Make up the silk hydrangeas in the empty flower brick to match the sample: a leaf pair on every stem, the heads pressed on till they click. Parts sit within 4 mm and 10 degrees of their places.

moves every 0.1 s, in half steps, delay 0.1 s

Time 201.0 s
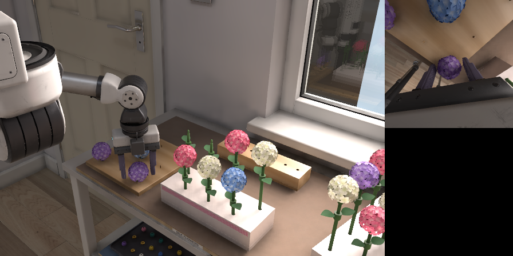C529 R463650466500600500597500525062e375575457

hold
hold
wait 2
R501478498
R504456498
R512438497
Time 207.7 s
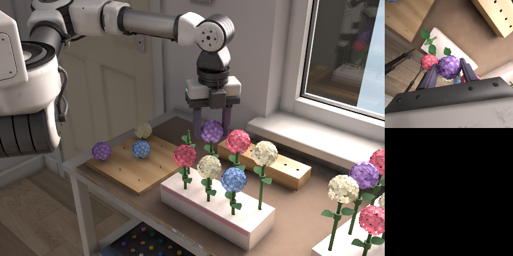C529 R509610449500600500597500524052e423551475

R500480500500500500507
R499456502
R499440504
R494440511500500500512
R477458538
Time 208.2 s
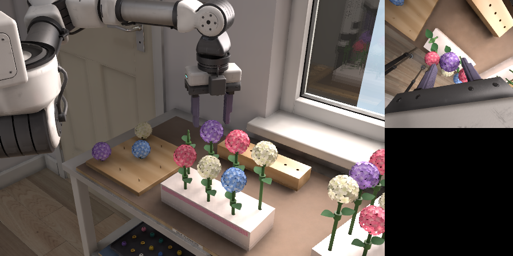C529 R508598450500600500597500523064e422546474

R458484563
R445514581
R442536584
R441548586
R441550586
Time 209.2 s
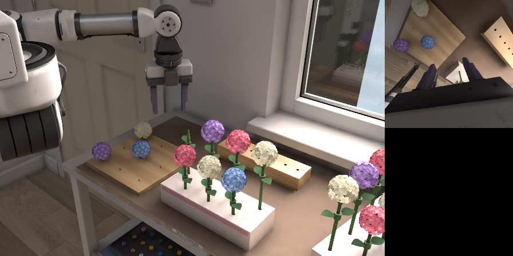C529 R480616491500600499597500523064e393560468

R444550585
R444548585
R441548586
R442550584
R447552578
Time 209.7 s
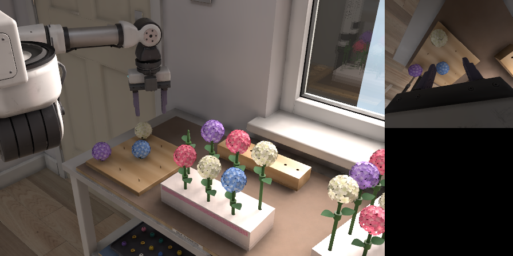C529 R464631515500600499597500524064e388567466

R464550555
R481544528
R493528510
hold
hold
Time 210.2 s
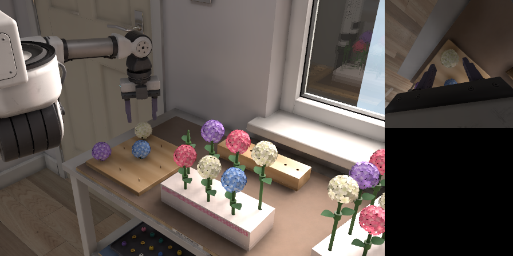C529 R460638521500600500597500524064e389572466

hold
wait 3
R502514501
R502530501
R503542500
R501542498
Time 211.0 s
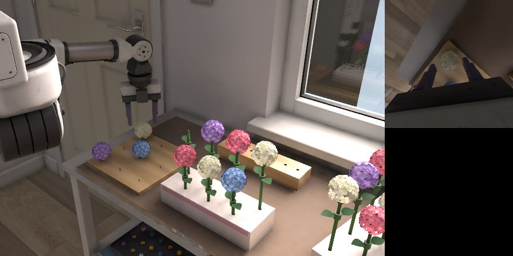C529 R460643521500600500597500524064e389574466

R501538498
R500530500
R500518500
hold
hold
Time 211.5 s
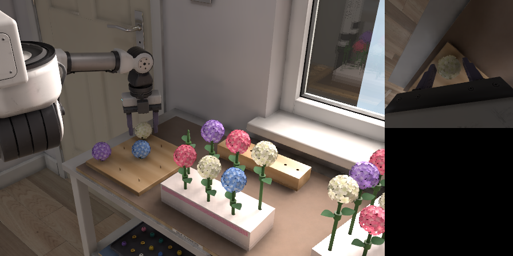C529 R460650521500600500597500524064e390577466

R500500500500500500480
hold
hold
hold
hold
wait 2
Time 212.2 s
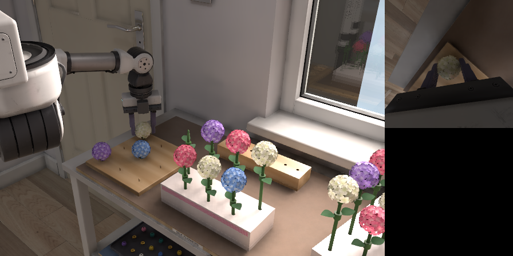C529 R460650521500600500597500524049e390577466

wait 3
R501480498e500500500
R504460495e496486499
R512446481e496476499
R523446462
R536446442
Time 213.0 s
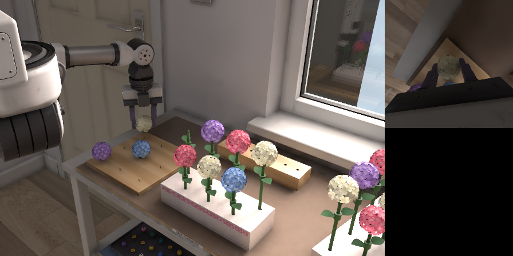C529 R463640517500600500597500524049e389573466

R542450427500498500500
R546446422
R547446420
R548446421
R547446423
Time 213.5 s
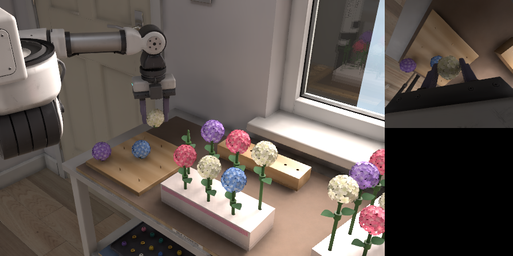C529 R474626497500600501597500525049e389566467

R547444423
R547444423
R547444423
R547444423
R546446425
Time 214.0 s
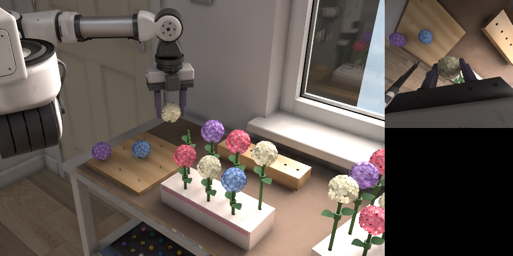C529 R487612477500600501597500524049e397557470

R544448428
R536458442
R525472459
R513486480
hold
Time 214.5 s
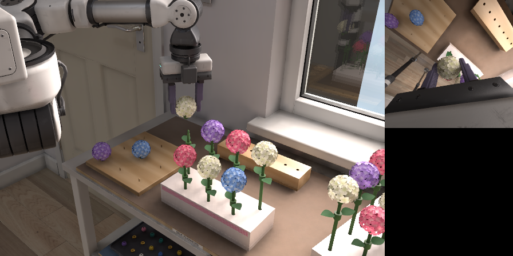C529 R495602464500600500597500524049e405551472

hold
hold
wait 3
R504510485
R507522473
R506528475
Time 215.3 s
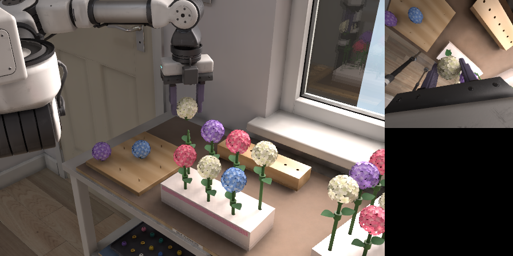C529 R495604462500600500597500524049e406552472

R504526488
R501522496
R500516500
R500510500
hold
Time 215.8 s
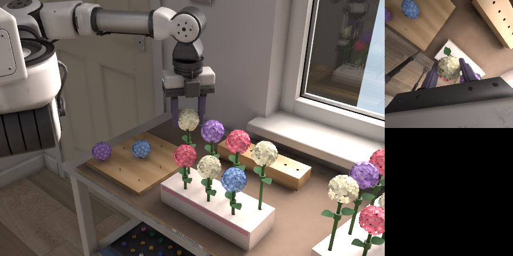C529 R496609460500600500597500524049e407554473

hold
hold
hold
R500506500
R500514500
R500518500
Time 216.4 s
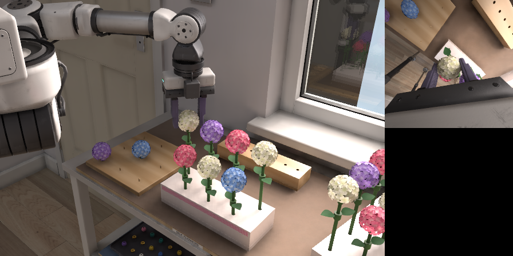C529 R496610460500600500597500524049e407554473

R500518500
R500520500
hold
hold
hold
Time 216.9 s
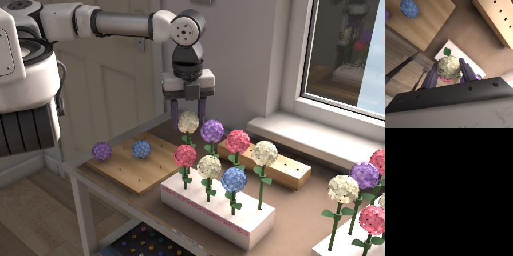C529 R496610460500600500597500524049e407554473

hold
R502510501
R502502501
R502494501
R500486500
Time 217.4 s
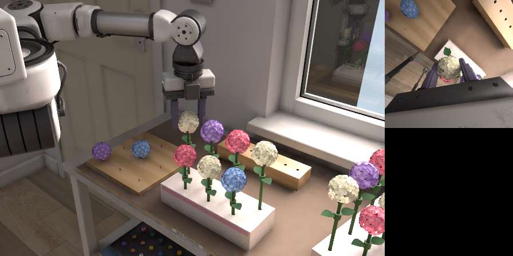C529 R496610460500600500597500524049e407554473

R500486500
hold
hold
hold
hold
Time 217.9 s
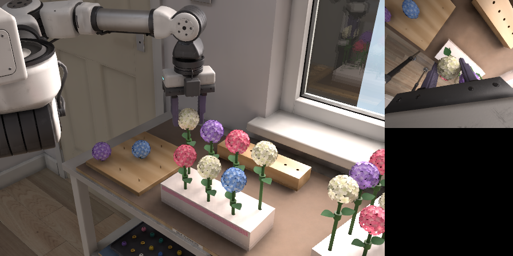C529 R496608460500600500597500524049e407553473

hold
hold
hold
R500508500501498498509
R500514500501500498510
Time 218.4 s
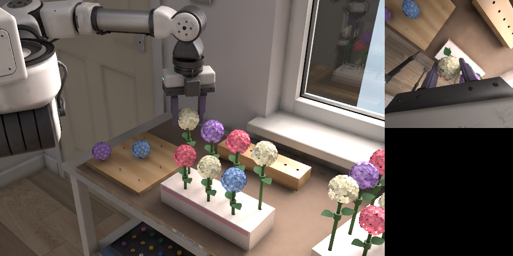C529 R496609460500600500597500525049e407553473

R500512500500500500503
R500506500
hold
hold
hold
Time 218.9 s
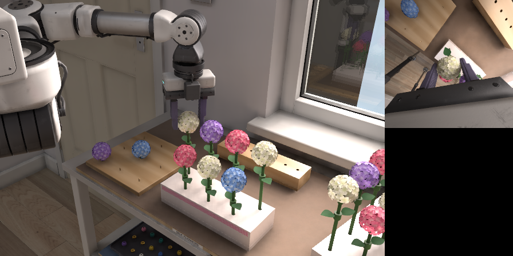C529 R496610460500600500597500525052e407554473

hold
hold
hold
R500496500500500500507
R500478500
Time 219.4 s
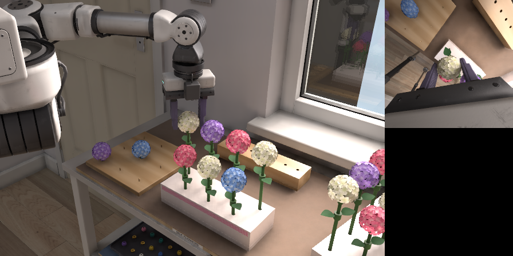C529 R496610460500600500597500525052e407554473

R500456500
R500434500
R498422499500500500540
R491422486500500500540
R478430469500500500527
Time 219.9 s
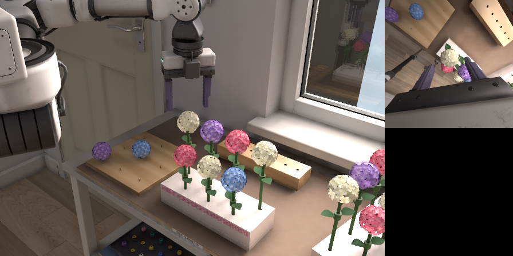C529 R494592458500600500597500525095e406546471

R462446447
R451460431
R457476438
R469484455
R484492475
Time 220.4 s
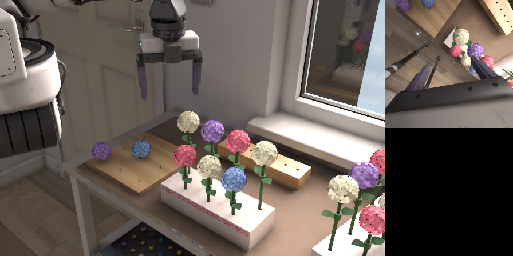C529 R485584445500600500597500525100e399541467

hold
hold
hold
hold
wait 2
R513504490503506500461
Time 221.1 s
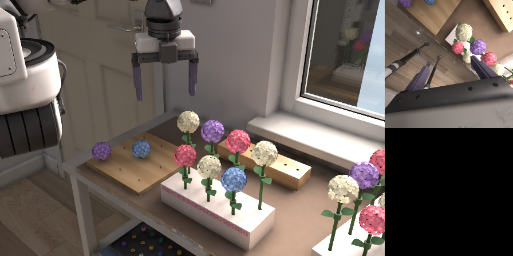C529 R484584444500600500597500525100e399541466

R525508476504514501500
R540512463509522502500
R552516454512528501500
R559518447513532500500
R561518445513532500500
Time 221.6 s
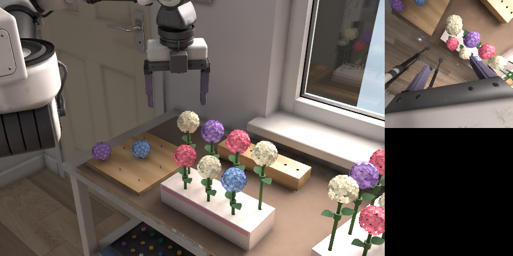C529 R494587435500600507600500508082e416536470

R561518445513532500500
R561516445512534497500e604496505
R561520445512534497500e608516506
R561526448512532497500e606514499
R557544457510528497500
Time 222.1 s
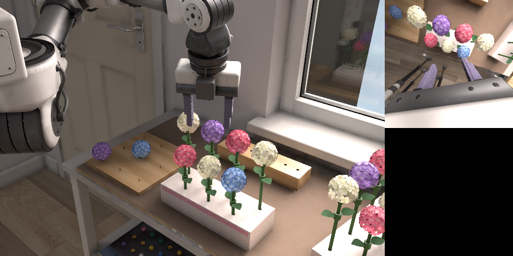C529 R509592421504598518598500478061e443536471

R549558471508524496500
R533572489505516496500
R519576504
R509566512
R504548511
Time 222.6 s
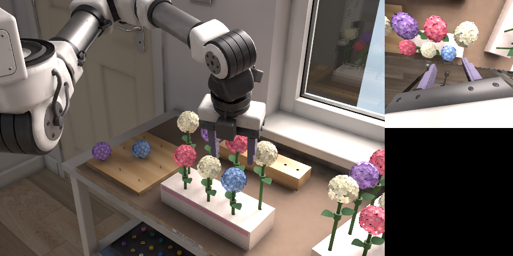C529 R519610418509597523593500464061e454542471

R502526507
hold
R500500500
hold
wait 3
R500516503
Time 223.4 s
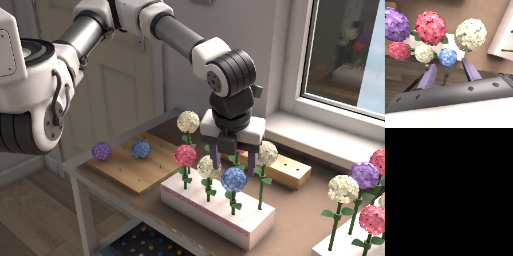C529 R520613418509597522593499465061e454543471

R501530506
R502538507
R502536507
R502532507
R501528506
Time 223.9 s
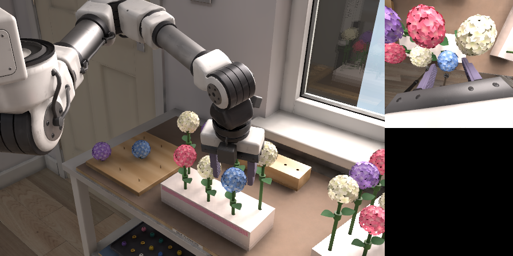C529 R520621420509597523594499465061e455547472

R500516503
R502506501
hold
R500500500500502500487
hold
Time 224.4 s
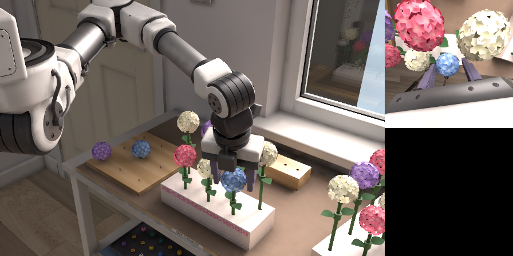C529 R520624420509597522593499464061e455548473

R500500500500500500500
hold
hold
hold
hold
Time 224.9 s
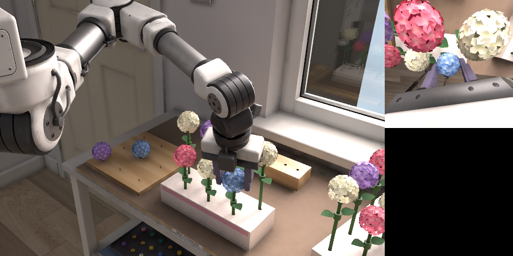C529 R520624420509597522593499464050e455548473

R504500501
hold
hold
hold
hold
hold
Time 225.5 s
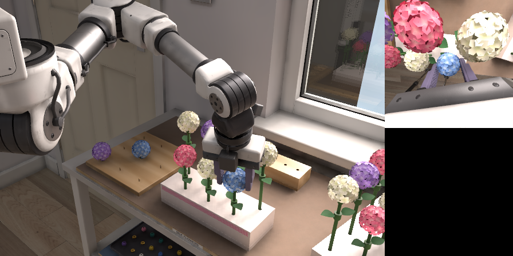C529 R521624421509597523593500464050e456548472

hold
hold
hold
hold
R500500500498500499503
hold
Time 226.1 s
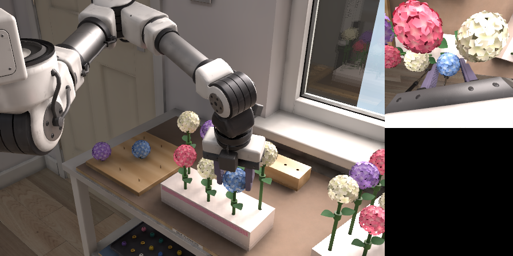C529 R521624421509597522593500464050e456548472

R501500498501500498509
R501500498501500498500
R500500500
hold
hold
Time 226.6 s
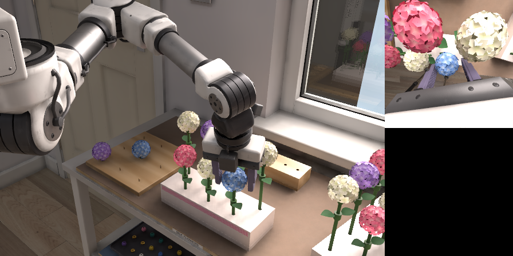C529 R521624421510597523593499464059e456548472

hold
hold
R498482496
R496464492500500500507
R494450491
R494444488
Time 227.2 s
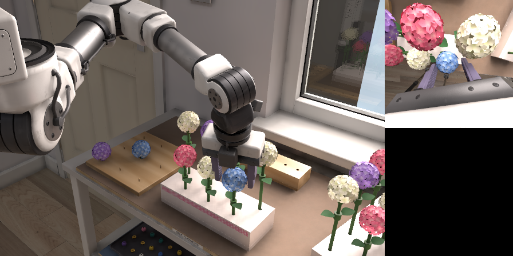C529 R520619419510597522593499464059e455545472

R495428484
R494416481499498502500
R502412487496490502500
R511418496493482502500
R521438506490474503500
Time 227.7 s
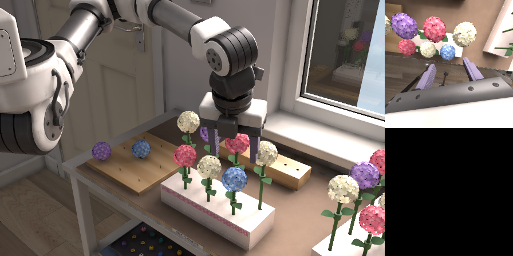C529 R520599416508597521595499468066e453535469

R528460513489470504500
R533478519488466503500
R535488523488466503500
R535492523487466500500
R536492522487466500500
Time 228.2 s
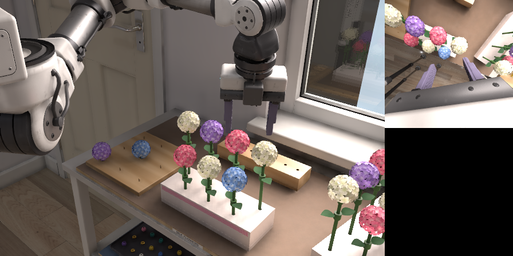C529 R527590420500599512600500496066e456535468

R534492521488468499500
R533492522488470499500
R527494517490474497500
R519496512492482497500
R511498506497490498500
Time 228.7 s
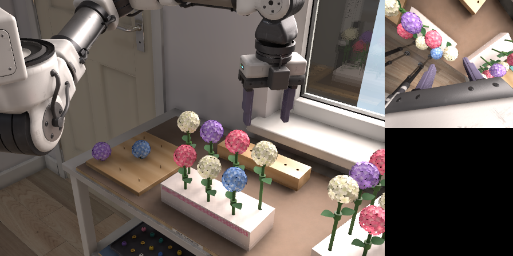C529 R535588425500600501598500522066e457537468

hold
hold
hold
hold
hold
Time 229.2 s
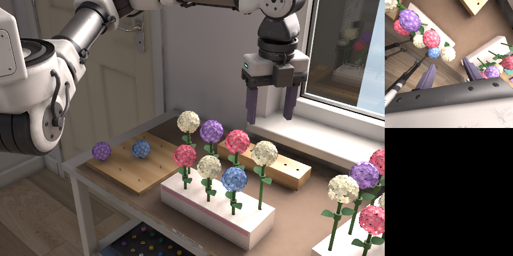C529 R536588425500600500597500525066e457537468

hold
hold
hold
hold
hold
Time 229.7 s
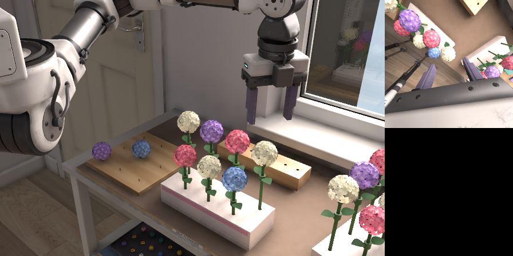C529 R536588425500600500597500525066e457537468

done
